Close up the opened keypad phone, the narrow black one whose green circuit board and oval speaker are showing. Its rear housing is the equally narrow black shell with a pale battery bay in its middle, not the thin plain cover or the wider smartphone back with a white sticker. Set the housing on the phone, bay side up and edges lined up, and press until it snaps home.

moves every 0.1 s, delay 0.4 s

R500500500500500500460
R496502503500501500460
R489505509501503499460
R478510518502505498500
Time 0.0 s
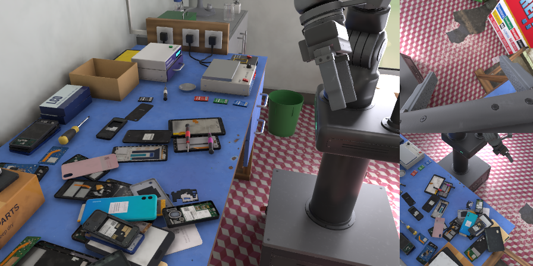C533 R560567373527582450448469420110e601482477

R468515525503508496462
R461519530503510496500
R459520533503511496500
R459520533503510496500
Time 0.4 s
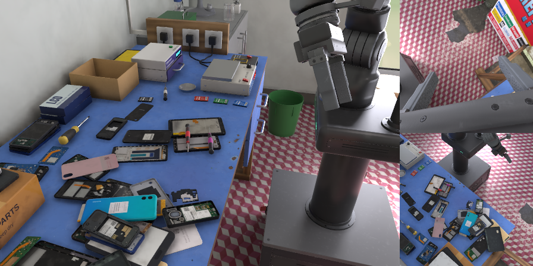C533 R557568375526583450446470421102e601482477

R459520533502510496500
R458520532502511496500
R458519533502511496500
R458520532502511496500
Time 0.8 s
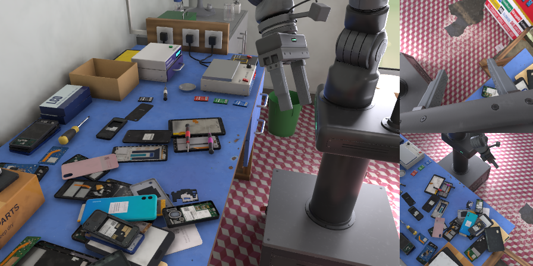C533 R544575386524583450436475427071e596483477

R459519532501511496500
R459519532501511496500
R458520533501511496500e475511496
R458520533501511497500
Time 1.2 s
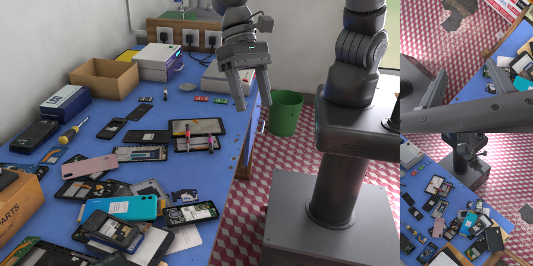C533 R527583399522583449425481437069e588485476

R458519532501512497500
R459519532501512497500
R458520532500512497500
R458520532500512497500
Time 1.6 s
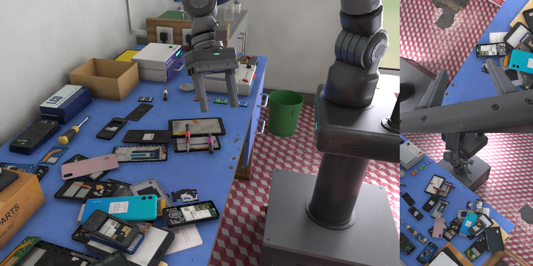C533 R508592413518583447414487451069e579489476

R458520532500511497500
R458519532500511497500
R458520533499512498500
R458520533499513498500
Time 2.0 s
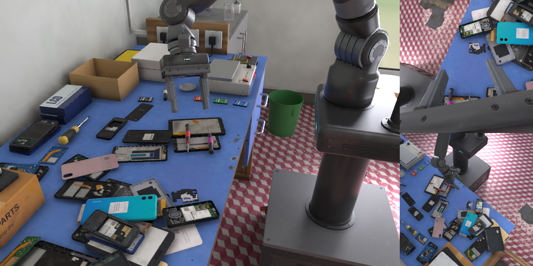C533 R493599425514583445407491463069e567495476

R458520532499513498500e472524505
R458520532500512498500
R458520532500512499500
R457520533500513499500
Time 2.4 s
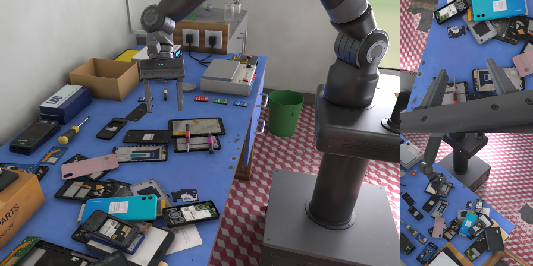C533 R474608439507582443402496481069e555503478

R457520533499513499500
R458521533499513499500
R458521533499513500500
R459521531500513500500
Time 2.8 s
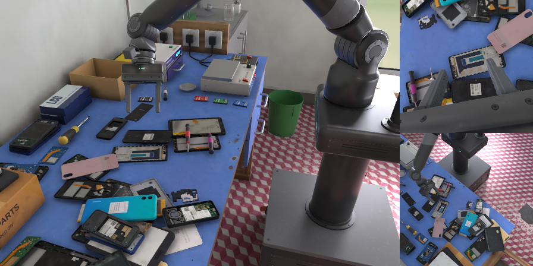C533 R459615451501581442400498496069e544513481

R461520530500512500500
R468517524500510500500
R478512518500507500500
R488506509
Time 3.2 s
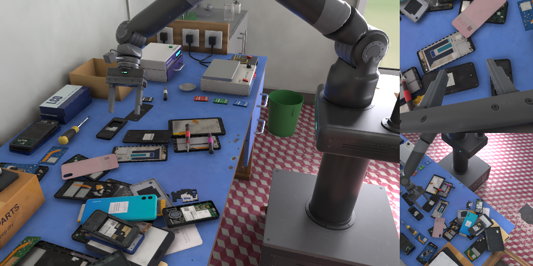C533 R440625465491581442401500516069e533525487

hold
R499500499500501501500
hold
hold
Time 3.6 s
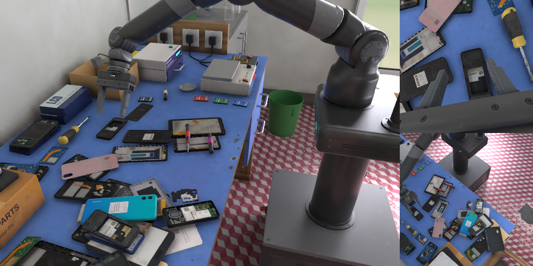C533 R428631474484581443404501527069e526536492

hold
R500501500
R499505502
R499511503500499500500
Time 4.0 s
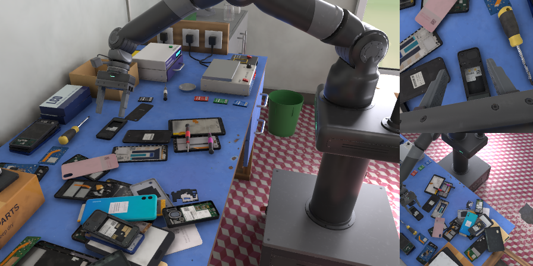C533 R428631474483581444404500528069e526537492

R498518503e494514500
R498522503
R499523502
R499519502
R500514500
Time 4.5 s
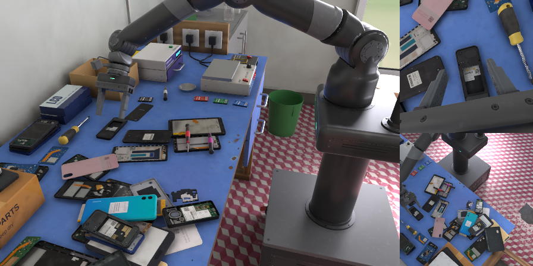C533 R427634475484581443404500528069e525538493

R500508501
R500504500
hold
hold
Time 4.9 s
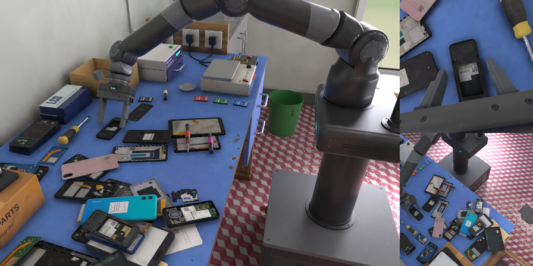C533 R427643476484581444404500528069e522544493

hold
R500499500500500500460
R500499500500500500460
R500499500500500500460
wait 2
R500500500500500500460
R500500500500500500460
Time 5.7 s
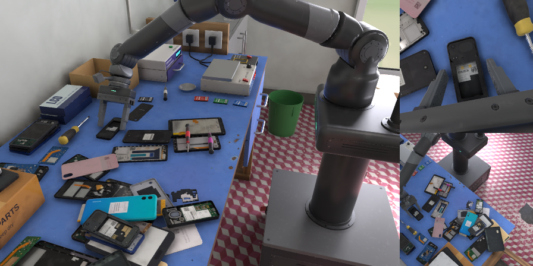C533 R427644476484581443404500528069e522546493

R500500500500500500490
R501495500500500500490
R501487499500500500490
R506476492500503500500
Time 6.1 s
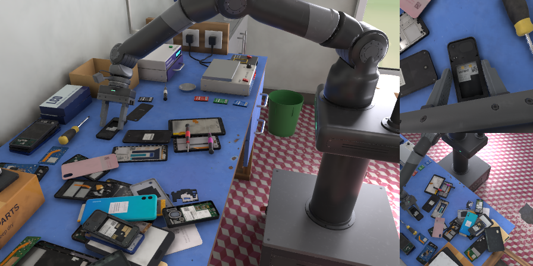C533 R427644476484581444404500528052e522546493

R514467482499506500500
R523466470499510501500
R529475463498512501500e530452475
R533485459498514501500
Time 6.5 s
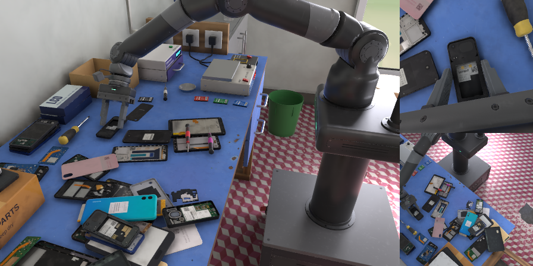C533 R427643476484581444404500528052e523544493

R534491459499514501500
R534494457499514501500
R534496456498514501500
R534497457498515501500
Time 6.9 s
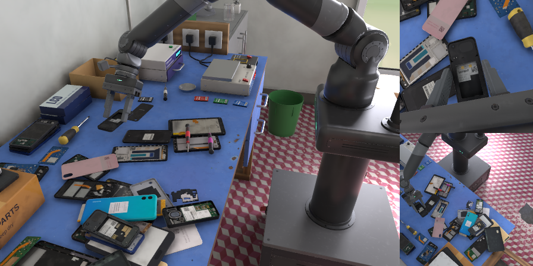C533 R435631466476580445408499539053e532527486

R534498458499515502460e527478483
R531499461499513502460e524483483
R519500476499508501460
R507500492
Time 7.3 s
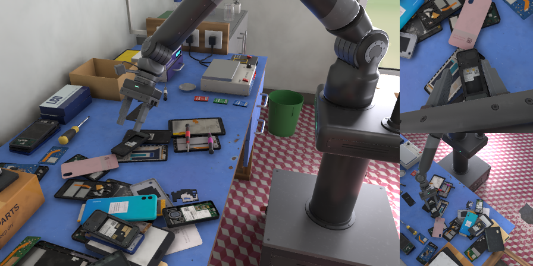C533 R447628451465578448416499555053e544513478

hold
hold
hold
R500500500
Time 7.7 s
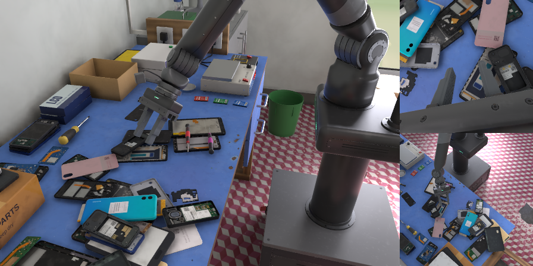C533 R460627434453576455429498570039e553506473

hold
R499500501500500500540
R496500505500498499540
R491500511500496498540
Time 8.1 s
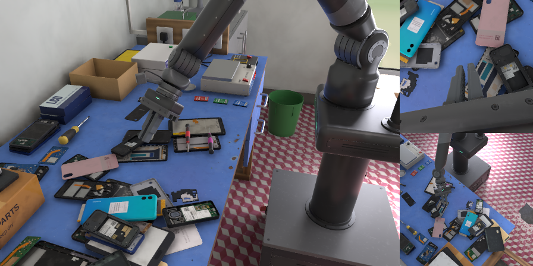C533 R461627435453576455429498571003e553506473

R486500518500494497540
R482501522500493496540
R481502525501493496540
R481503524500492496540
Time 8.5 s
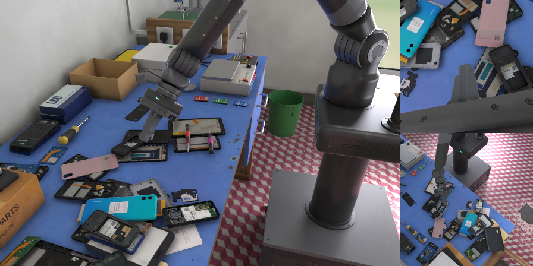C533 R460627435454576455429499570000e553507473

R481503524500492497540
R483503521500493497535
R488501514501496498500
R494501508500497498500
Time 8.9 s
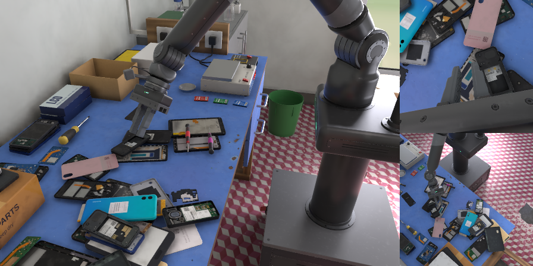C533 R453628443462579451423502564024e547511476

R498500504500499499500
hold
hold
R500500500
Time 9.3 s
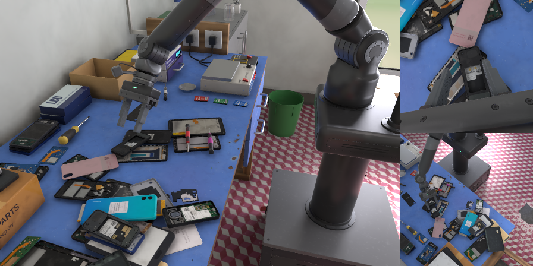C533 R447629451470580448417505556060e541516479

hold
R500505499
R501511499500500501500
R501517499
R501520499499500501500
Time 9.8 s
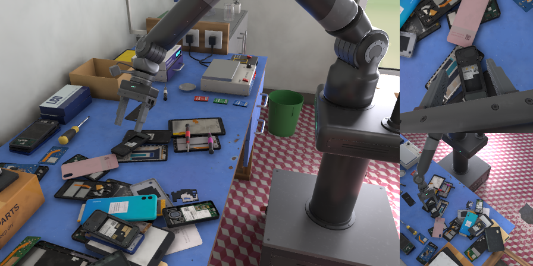C533 R446629452471580448417506555068e541517479

R501522498
R500521499500500501500
R500514500
R500509500
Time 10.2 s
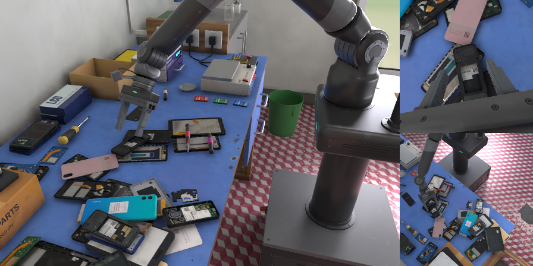C533 R446634452470580448417505555068e539519479

R500504500
hold
hold
R500500500500500500460
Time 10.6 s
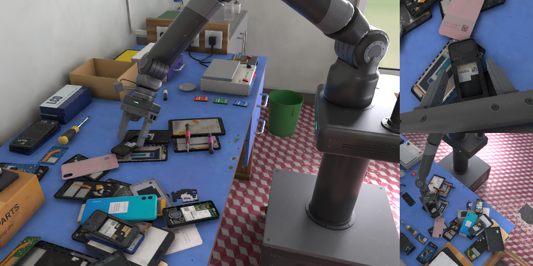C533 R447641451470580448417505555068e536523480

R500500500500500500460
R500500500500500500460
hold
R500499501500500500460
R500499501500500500460
R500499500500500500490
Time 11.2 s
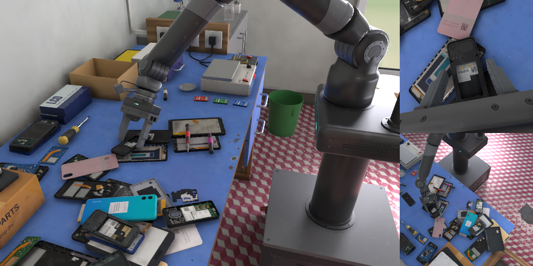C533 R447642451470580448417505555067e535524480

R501492499500500500490
R502483497500501500490e509490495
R509473489499504501500e518479491
R518469477499507502500
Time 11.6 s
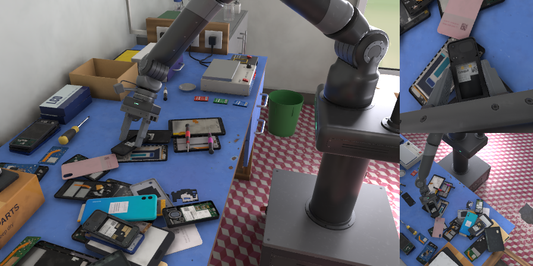C533 R447642452470580448417505555052e535523481

R526472466499511503500
R531481461499513503500
R534490458499515503500
R535494458499515503500e529481480
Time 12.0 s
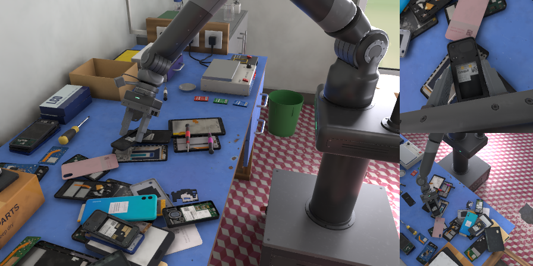C533 R449635449467579448419504558052e539519479

R535499457500515502500e531488465
R534501459500514502500e535493451
R533502461500514503500e540499443
R531501463500514503500e546503439
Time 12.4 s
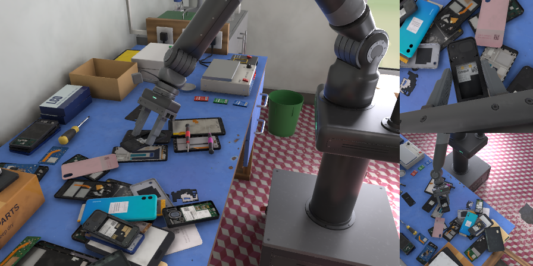C533 R461628433455577455431502572052e551507475

R530502464500514503500e550508438
R529502464500513503500e554513440
R527501468500512503500e554516445
R521500475500509502500e545516458
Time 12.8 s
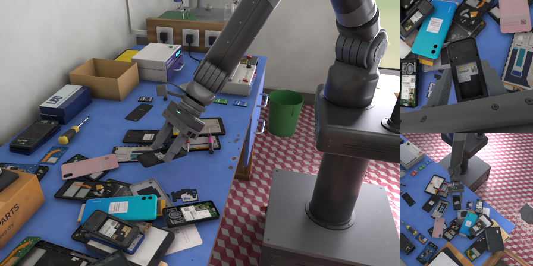C533 R475628417444575464446500584052e565504457

R513500485500506501500
R505500493
hold
R500500500
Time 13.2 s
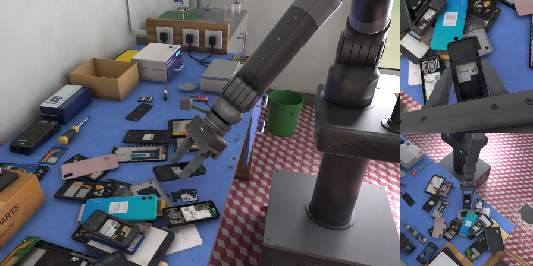C533 R486628404436573475461498592052e586508435

hold
hold
R502500492
R504501482500500501500e512509487
R508505470e518517478
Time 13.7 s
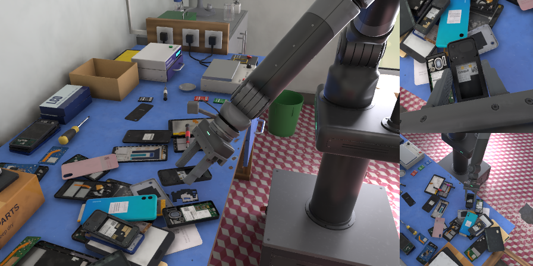C533 R489628401435572477464498593052e593511428

R509508463500499501500e520522475
R509515465500499501500e517525474
R506520473e514528475
R504519484e509524480
R501514492e505518487
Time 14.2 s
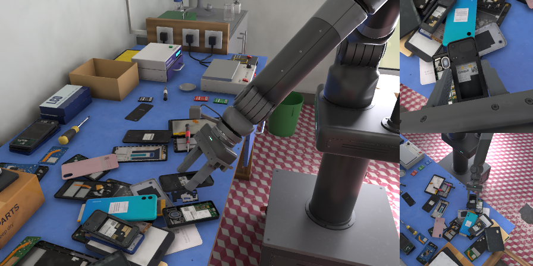C533 R490629397434572477464497593052e597514424

R499510498e502512492
R499509500e502510493
R502505501e504507495
R505503502e508504496
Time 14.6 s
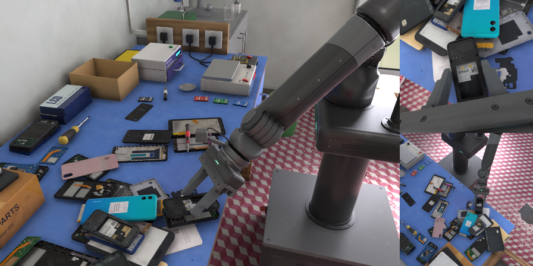C533 R493636384434571477464497593052e602524415

R508503504e510503496
R510503505e511502497
R509504504501500496500e499494504
R506506502502500493500
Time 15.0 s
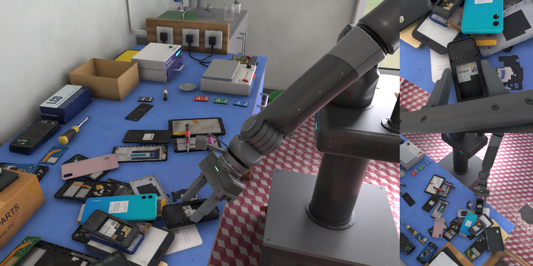C533 R493639383434571476464497593052e603528412

R502506502502501490500
R500504500501501489500
R500502500501500491500
hold
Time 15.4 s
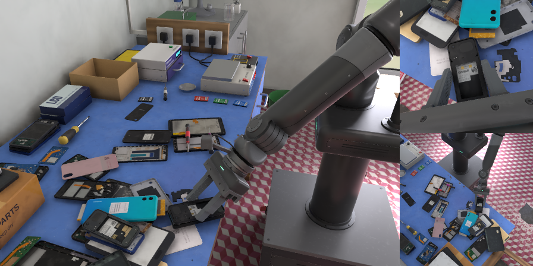C533 R496640384435572476463497593052e606528412

hold
hold
R500505500
R500508500
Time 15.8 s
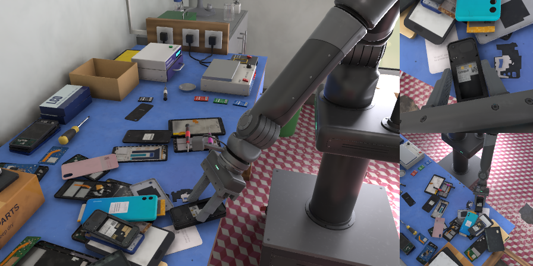C533 R496641385443579479465500594052e590517423

R500512500
R500515500
R500517500
R500518500
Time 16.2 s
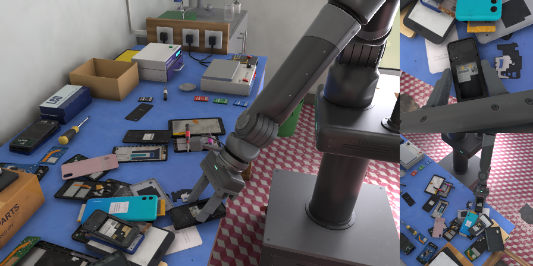C533 R496641385445581478464500593052e588517425

R500519500
hold
R500515500
R501510500
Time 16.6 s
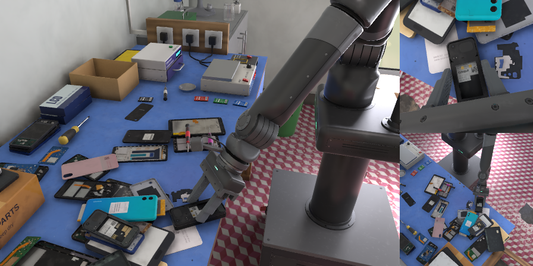C533 R496641385444580478464501593052e589518423

R501506500
R501501500
R501496500
R501492499
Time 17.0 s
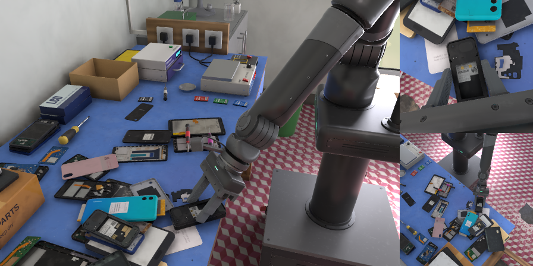C533 R496641385444580478464501593052e590518422

R501489498
R502492496
R501495496
R500498498
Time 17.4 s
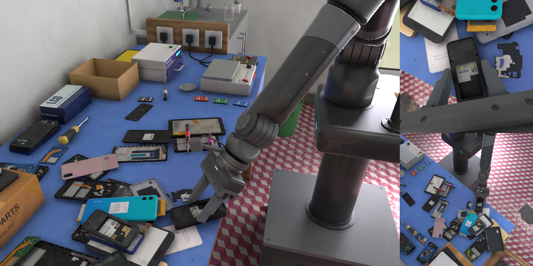C533 R496641385445581479464500593052e588517425

hold
hold
R500503502
R499507504
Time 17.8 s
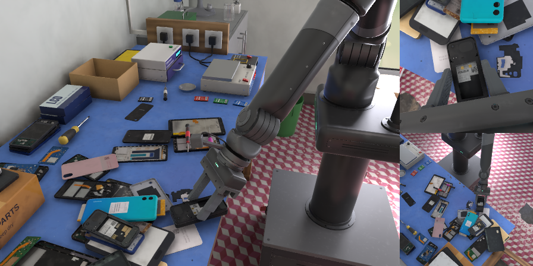C533 R497638384446581479464500593052e586514428

R499509504
R499508503500500500510
R500505501500500500509
hold
hold
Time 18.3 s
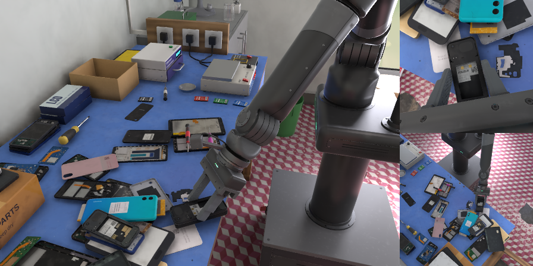C533 R496639384446581479464500593052e587515427

hold
hold
R500498500
R501493501
